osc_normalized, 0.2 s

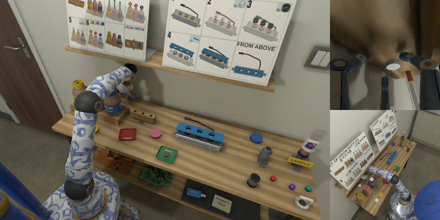R 609 124 32, 17 43 -89, -55 79 28, 70, tips 0 -43 146, 37 21 146, -37 21 146. Base. Camera -172 -458 747, 70 27 -66, 36 -93 0

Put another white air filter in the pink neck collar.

[0.001, 0.006, -0.002, 0.000, 0.000, 0.000, 0.02, 0.000, 0.000, 0.000, 0.000, 0.000, 0.000, 0.000, 0.000, 0.000, 0.000, 0.000, 0.000]
